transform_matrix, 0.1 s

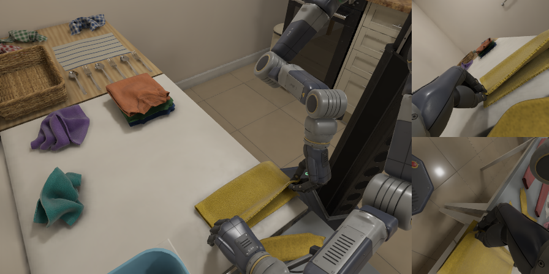R 281 209 806, 43 -19 -88, -39 84 -37, 0, tips 13 41 124, 22 50 126, 4 49 127, -13 48 122, -28 49 109. L 505 325 806, 24 -44 -87, -34 80 -50, 0, tips 15 -43 125, 22 -54 127, 3 -49 125, -12 -47 121, -28 -49 109. Base. Camera 590 592 1415, -10 -69 -71, -99 15 0
right matrix: -0.812 -0.394 0.431 0.281 -0.509 0.839 -0.192 0.209 -0.287 -0.375 -0.882 0.806; gripper: 0.000; thumb: 0.013 0.041 0.124; index: 0.022 0.050 0.126; middle: 0.004 0.049 0.127; ring: -0.013 0.048 0.122; little: -0.028 0.049 0.109
left matrix: -0.907 -0.344 0.242 0.505 -0.418 0.795 -0.438 0.325 -0.041 -0.499 -0.866 0.806; gripper: 0.000; thumb: 0.015 -0.043 0.125; index: 0.022 -0.054 0.127; middle: 0.003 -0.049 0.125; ring: -0.012 -0.047 0.121; little: -0.028 -0.049 0.109
base: 0.000 0.000 0.000

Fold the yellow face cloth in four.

right matrix: -0.812 -0.394 0.431 0.280 -0.509 0.839 -0.191 0.209 -0.287 -0.375 -0.882 0.806; thumb: 0.021 0.083 0.098; index: 0.018 0.026 0.113; middle: 0.005 0.035 0.118; ring: -0.013 0.048 0.121
left matrix: -0.907 -0.344 0.243 0.505 -0.419 0.795 -0.438 0.324 -0.043 -0.499 -0.865 0.806; thumb: 0.021 -0.086 0.098; index: 0.018 -0.025 0.113; middle: 0.005 -0.039 0.119
